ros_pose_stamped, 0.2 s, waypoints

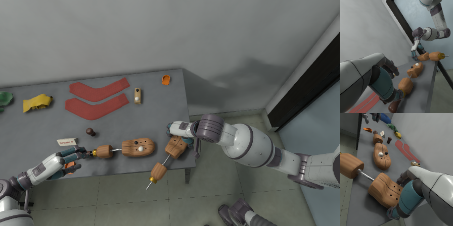R 509 -76 27, 1 0 -100, 97 26 0, 77, tips 23 7 153, 30 105 155, 6 104 155. L 707 316 108, 1 -58 -82, -3 82 -58, 50, tips 22 -23 153, 33 -93 155, 9 -93 155. Base. Camera 282 110 813, 41 -27 -87, -67 -74 -8
right_pose: {position: {x: 0.5090, y: -0.0759, z: 0.0272}, orientation: {x: 0.609, y: 0.793, z: 0.000, w: 0.004}}
right_gripper: {position: 0.0768}
right_thumb: {thumb_x: 0.0226, thumb_y: 0.0072, thumb_z: 0.1535}
right_index: {index_x: 0.0298, index_y: 0.1051, index_z: 0.1546}
right_middle: {middle_x: 0.0060, middle_y: 0.1037, middle_z: 0.1547}
left_pose: {position: {x: 0.7074, y: 0.3158, z: 0.1082}, orientation: {x: -0.014, y: 0.953, z: -0.303, w: 0.003}}
left_gripper: {position: 0.0497}
left_thumb: {thumb_x: 0.0215, thumb_y: -0.0229, thumb_z: 0.1535}
left_index: {index_x: 0.0333, index_y: -0.0927, index_z: 0.1548}
left_middle: {middle_x: 0.0090, middle_y: -0.0931, middle_z: 0.1545}
base: {forward: 0.0000, left: 0.0000, turn_left: 0.000}

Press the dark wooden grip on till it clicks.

right_pose: {position: {x: 0.5092, y: -0.0766, z: 0.0262}, orientation: {x: 0.609, y: 0.793, z: 0.001, w: 0.002}}
right_gripper: {position: 0.0619}
right_thumb: {thumb_x: 0.0229, thumb_y: 0.0393, thumb_z: 0.1505}
right_index: {index_x: 0.0298, index_y: 0.0857, index_z: 0.1529}
right_middle: {middle_x: 0.0066, middle_y: 0.0920, middle_z: 0.1533}
left_pose: {position: {x: 0.7587, y: 0.3017, z: 0.1176}, orientation: {x: 0.008, y: 0.976, z: -0.219, w: 0.003}}
left_gripper: {position: 0.0501}
left_thumb: {thumb_x: 0.0214, thumb_y: -0.0229, thumb_z: 0.1535}
left_index: {index_x: 0.0333, index_y: -0.0926, index_z: 0.1548}
left_middle: {middle_x: 0.0089, middle_y: -0.0927, middle_z: 0.1545}
base: {forward: 0.0001, left: 0.0001, turn_left: 0.000}
